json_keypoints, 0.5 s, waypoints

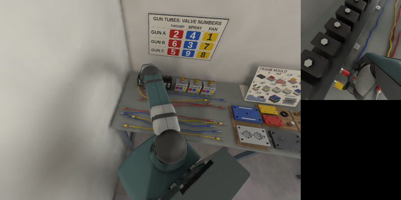R 680 -277 41, 64 25 -72, -57 -47 -67, 0, tips 17 38 105, 19 54 108, 7 45 63. Base. Head -37 55. Camera -5 133 953, 46 -34 -82, -60 -80 0
{"arm": {"points": [602.4, -307.3, 127.8, 685.3, -272.2, 47.8, 673.9, -281.7, 34.4], "thumb": [16.5, 37.9, 105.3], "index": [18.8, 54.3, 107.8], "middle": [6.7, 44.8, 62.7]}, "base": [0.0, 0.0, 0.000], "head": [-0.638, 0.961]}

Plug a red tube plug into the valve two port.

{"arm": {"points": [599.0, -305.9, 126.6, 682.5, -270.7, 47.3, 671.3, -280.3, 33.7], "thumb": [19.8, 52.8, 95.6], "index": [22.9, 37.5, 97.2], "middle": [6.7, 44.9, 62.7]}, "base": [0.5, 0.0, 0.000]}
